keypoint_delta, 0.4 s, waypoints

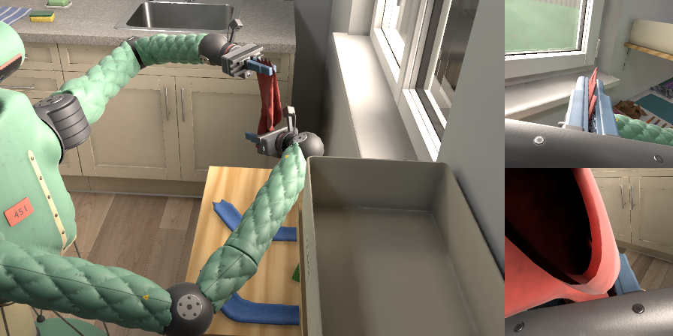R 29 743 1268, -60 24 76, 79 0 62, 36. L 57 527 1219, 71 -4 -70, -70 8 -71, 4. Camera 933, 1 56 83, 100 -3 0

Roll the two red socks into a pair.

R500500499510499509488500492 L500500500503499503496500497
